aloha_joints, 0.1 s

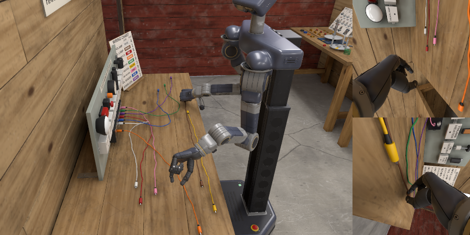R joints 16 -32 3 113 -43 -33 -10, 314 -402 842, 1 -77 -64, 100 2 0, 3, tips 15 33 124, 16 58 125, 7 44 64, -10 42 58, -22 41 52. L joints 63 5 -16 114 26 -65 -88, 421 487 971, 32 69 -64, -91 42 0, 13, tips 15 -27 124, 15 -67 125, 7 -44 74, -10 -40 66, -21 -39 60. Torso joints 635. Base. Camera 473 1276 1733, -5 -85 -52, -100 6 0
[1.096, 0.086, -0.278, 1.990, 0.452, -1.126, -1.538, 0.14, 0.015, -0.027, 0.124, 0.015, -0.067, 0.125, 0.007, -0.044, 0.074, -0.010, -0.040, 0.066, -0.021, -0.039, 0.060, 0.271, -0.553, 0.048, 1.975, -0.747, -0.579, -0.173, 0.03, 0.015, 0.033, 0.124, 0.016, 0.058, 0.125, 0.007, 0.044, 0.064, -0.010, 0.042, 0.058, -0.022, 0.041, 0.052, 0.635, 0.000, 0.000, 0.000]

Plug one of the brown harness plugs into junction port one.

[1.095, 0.085, -0.278, 1.990, 0.452, -1.126, -1.538, 0.14, 0.015, -0.026, 0.125, 0.015, -0.067, 0.125, 0.006, -0.044, 0.073, -0.010, -0.040, 0.065, -0.022, -0.039, 0.060, 0.144, -0.592, 0.165, 2.104, -0.539, -0.616, -0.344, 0.00, 0.016, 0.040, 0.122, 0.017, 0.052, 0.123, 0.007, 0.045, 0.064, -0.010, 0.042, 0.058, -0.021, 0.041, 0.052, 0.635, 0.000, 0.000, 0.000]
